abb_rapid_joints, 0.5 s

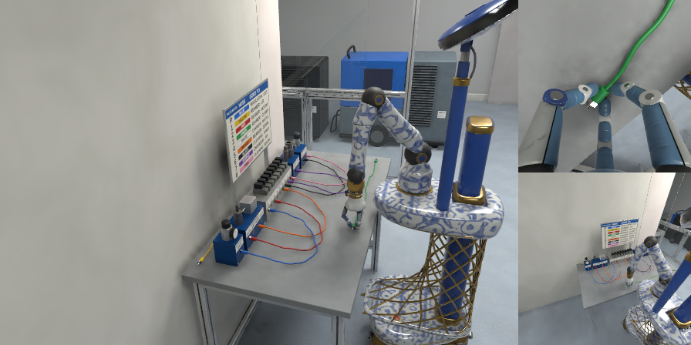R joints -22 32 17 139 -40 13 -107, 291 183 835, -1 0 -100, -100 -7 1, 19, tips 0 -18 147, 15 9 147, -14 8 147. Torso joints 570. Base. Camera 43 1792 1928, 36 -82 -45, -93 -37 -7
MoveAbsJ [-22.2,32.4,17.0,139.0,-40.3,13.3,-107.5], vmax, fine, tool0;
g_MoveTo 18.8;
Set_thumb [0.0,-18.4,146.8];
Set_index [15.1,8.7,147.1];
Set_middle [-14.1,8.3,147.1];
Set_torso [569.7];
Set_base [0.0,0.0,0.0];

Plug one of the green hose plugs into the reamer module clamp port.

MoveAbsJ [-22.5,32.6,16.7,139.0,-40.4,13.2,-107.3], vmax, fine, tool0;
g_MoveTo 0.0;
Set_thumb [0.0,-7.4,140.9];
Set_index [-3.0,-2.0,137.3];
Set_middle [2.9,-1.6,137.3];
